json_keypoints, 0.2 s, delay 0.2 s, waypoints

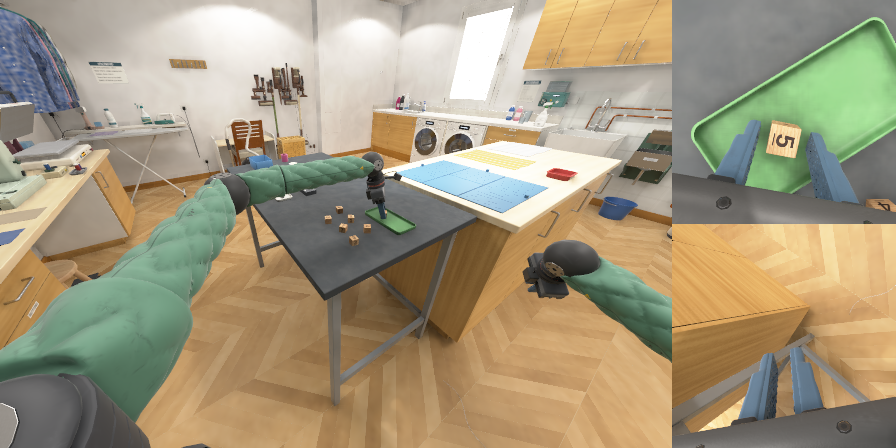R 812 -318 838, 51 -11 -85, -85 -21 -48, 14. L 965 173 904, 7 -29 -95, -98 -21 0, 44. Camera 147 34 1348, 78 34 -52, 39 -92 0
{"right": {"points": [750.3, -304.5, 940.2, 826.0, -314.4, 846.0, 797.1, -321.5, 829.7]}, "left": {"points": [956.7, 208.4, 1018.1, 933.4, 166.4, 903.6, 996.1, 180.1, 903.8]}}

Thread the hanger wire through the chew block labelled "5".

{"right": {"points": [763.0, -308.9, 845.7, 828.3, -329.2, 745.6, 797.8, -326.7, 730.9]}, "left": {"points": [958.1, 210.8, 1028.3, 955.9, 172.0, 914.3, 975.4, 176.3, 914.3]}}
